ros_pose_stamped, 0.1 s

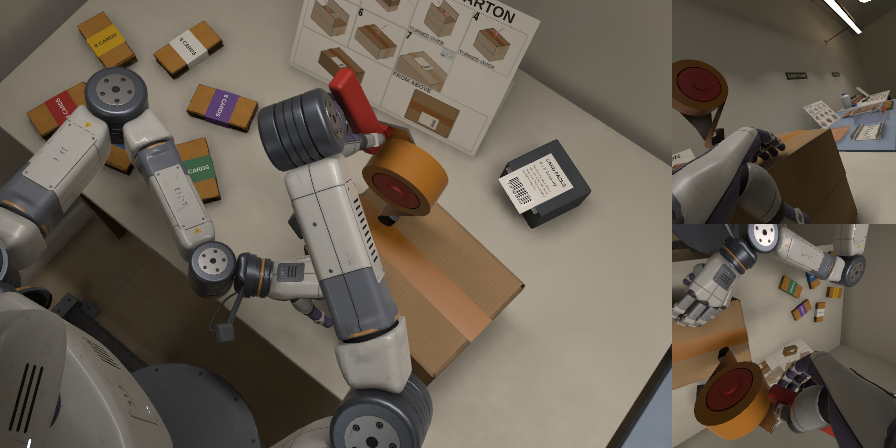R 578 -15 455, 75 -29 -59, -23 73 -64, 17, tips 13 37 124, 21 70 125, 4 69 125, -12 65 121, -28 67 109. L 453 -130 197, 33 -63 -70, -69 34 -63, 86, tips 15 4 125, 21 -98 125, 4 -97 125, -13 -98 121, -27 -97 106. Base. Camera 273 -303 1317, 22 25 -94, 76 -65 0
right_pose: {position: {x: 0.5777, y: -0.0154, z: 0.4551}, orientation: {x: -0.246, y: 0.858, z: -0.272, w: 0.359}}
right_gripper: {position: 0.0173}
right_thumb: {thumb_x: 0.0134, thumb_y: 0.0372, thumb_z: 0.1242}
right_index: {index_x: 0.0211, index_y: 0.0702, index_z: 0.1254}
right_middle: {middle_x: 0.0045, middle_y: 0.0688, middle_z: 0.1246}
right_ring: {ring_x: -0.0123, ring_y: 0.0653, ring_z: 0.1209}
right_little: {little_x: -0.0276, little_y: 0.0666, little_z: 0.1090}
left_pose: {position: {x: 0.4527, y: -0.1296, z: 0.1971}, orientation: {x: -0.424, y: 0.820, z: -0.385, w: 0.001}}
left_gripper: {position: 0.0860}
left_thumb: {thumb_x: 0.0148, thumb_y: 0.0035, thumb_z: 0.1246}
left_index: {index_x: 0.0211, index_y: -0.0977, index_z: 0.1249}
left_middle: {middle_x: 0.0036, middle_y: -0.0973, middle_z: 0.1253}
left_ring: {ring_x: -0.0131, ring_y: -0.0984, ring_z: 0.1214}
left_little: {little_x: -0.0274, little_y: -0.0973, little_z: 0.1060}
base: {forward: 0.0000, left: 0.0000, turn_left: 0.000}

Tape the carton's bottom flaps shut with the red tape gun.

right_pose: {position: {x: 0.6031, y: -0.0696, z: 0.4502}, orientation: {x: -0.372, y: 0.789, z: -0.330, w: 0.360}}
right_gripper: {position: 0.0023}
right_thumb: {thumb_x: 0.0122, thumb_y: 0.0640, thumb_z: 0.1122}
right_index: {index_x: 0.0217, index_y: 0.0538, index_z: 0.1213}
right_middle: {middle_x: 0.0046, middle_y: 0.0632, middle_z: 0.1227}
right_ring: {ring_x: -0.0121, ring_y: 0.0595, ring_z: 0.1191}
right_little: {little_x: -0.0272, little_y: 0.0658, little_z: 0.1086}
left_pose: {position: {x: 0.4535, y: -0.1297, z: 0.1891}, orientation: {x: -0.430, y: 0.821, z: -0.375, w: -0.009}}
left_gripper: {position: 0.0861}
left_thumb: {thumb_x: 0.0149, thumb_y: 0.0031, thumb_z: 0.1246}
left_middle: {middle_x: 0.0044, middle_y: -0.0975, middle_z: 0.1253}
left_ring: {ring_x: -0.0131, ring_y: -0.0844, ring_z: 0.1225}
left_little: {little_x: -0.0270, little_y: -0.0990, little_z: 0.1052}
